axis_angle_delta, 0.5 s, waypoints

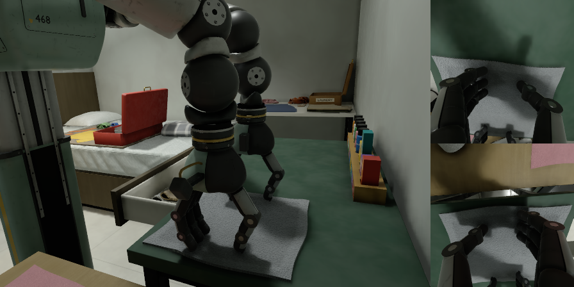R 614 -183 874, -1 0 -100, -100 0 1, 51, tips 0 -35 145, 23 34 147, 0 34 147, -23 34 147. L 616 -11 878, -2 0 -100, 100 0 -2, 51, tips 0 35 145, 23 -34 147, 0 -33 147, -23 -34 147. Base. Camera 774 -521 1121, -41 88 -25, 91 41 -5

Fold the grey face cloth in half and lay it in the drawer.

right position: 0.0 0.1 -0.5; gripper: 5.2; thumb: 0.0 -0.1 0.0; index: 0.0 0.0 0.0; middle: 0.0 0.0 0.0; ring: 0.0 0.0 0.0
left position: 0.0 0.1 -0.6; rotation: 0.01 -0.86 0.51 0.1; gripper: 5.1; thumb: 0.0 0.0 0.0; index: 0.0 0.0 0.0; middle: 0.0 0.0 0.0
base: 0.0 0.0 0.0
